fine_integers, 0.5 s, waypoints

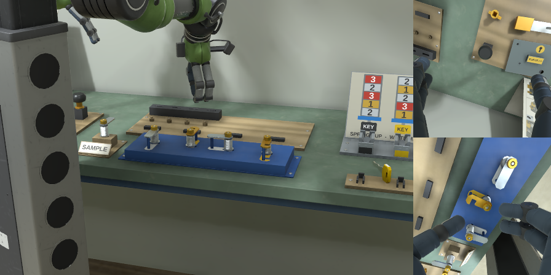R 282 -124 129, -2 -3 -100, -56 -83 4, 40, tips 0 -29 129, 12 27 131, -12 28 131. L 243 297 216, 8 -12 -99, -57 81 -15, 126, tips 0 75 145, 12 -74 147, -12 -74 147. Base. Camera -737 -1037 552, 70 62 -35, 65 -76 -1
28200,-12356,12866,29708,-9096,-107,3952,0,-2890,12944,1152,2745,13089,-1152,2799,13102,24303,29656,21562,-9260,29489,-2163,12610,0,7517,14544,1152,-7408,14654,-1151,-7408,14654,0,0,0

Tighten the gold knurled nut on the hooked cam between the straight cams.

done
